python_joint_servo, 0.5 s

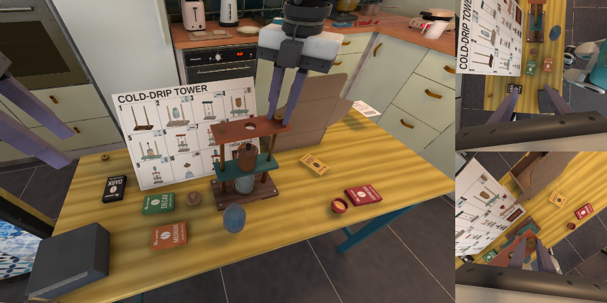R joints 123 11 -113 70 -55 88 76, 513 -57 277, 0 1 -100, -41 -91 -1, 25. L joints 123 82 -90 119 -66 104 -12, 342 337 294, 12 -17 -98, -82 -58 0, 71. Torso joints 331. Base. Head 8 46. Camera 150 11 521, 69 10 -72, 14 -99 0
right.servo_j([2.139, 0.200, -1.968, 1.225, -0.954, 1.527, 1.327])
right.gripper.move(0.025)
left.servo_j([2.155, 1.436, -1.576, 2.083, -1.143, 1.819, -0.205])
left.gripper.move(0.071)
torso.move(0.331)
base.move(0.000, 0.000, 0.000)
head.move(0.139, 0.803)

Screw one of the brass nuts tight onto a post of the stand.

right.servo_j([2.194, 0.176, -2.064, 1.227, -0.863, 1.479, 2.030])
right.gripper.move(0.016)
head.move(0.137, 0.803)
